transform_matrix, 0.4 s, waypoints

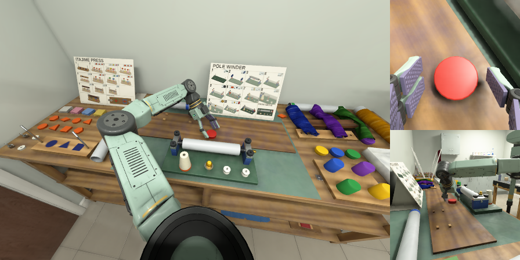R 724 -66 41, -38 -52 -77, -80 60 0, 76. Base. Head 2 45. Camera 237 2 530, 71 2 -71, 3 -100 0
matrix: -0.457 -0.803 -0.383 0.724 -0.615 0.596 -0.517 -0.066 0.643 -0.001 -0.766 0.041; gripper: 0.076
base: 0.000 0.000 0.000
head: 0.032 0.785

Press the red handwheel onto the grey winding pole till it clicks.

matrix: -0.457 -0.804 -0.381 0.724 -0.616 0.595 -0.517 -0.066 0.642 -0.002 -0.767 0.037; gripper: 0.036
